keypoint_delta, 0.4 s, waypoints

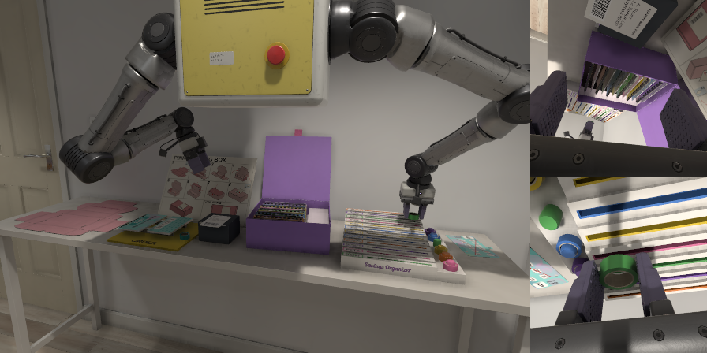R 497 324 987, 5 98 20, -96 -1 26, 35. L -222 180 1065, 39 92 -1, 3 0 100, 94. Base. Camera 1253, 0 20 98, 100 0 0

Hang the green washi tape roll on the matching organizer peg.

R562535456496500501508501499 L500500500500500500500500500 B500500500
